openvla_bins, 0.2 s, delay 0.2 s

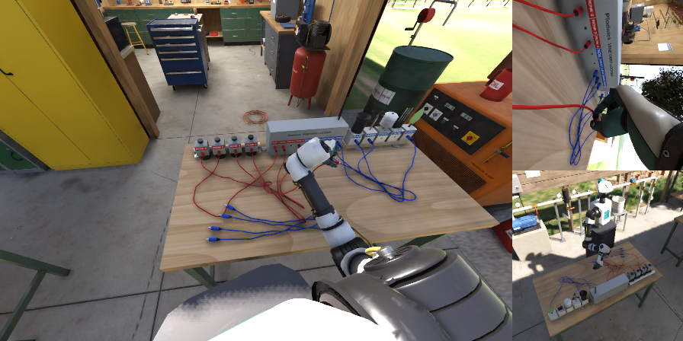R 302 -30 693, 72 48 51, 2 -74 67, 1, tips 13 36 125, 16 58 126, 7 45 63, -10 43 56, -22 41 51. Base. Head -22 48. Camera 635, 0 -66 -75

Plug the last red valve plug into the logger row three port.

122 126 143 129 98 92 0 128 129 127 129 126 127 128 128 128 128 128 128 128 128 128 128 128 128 128 128
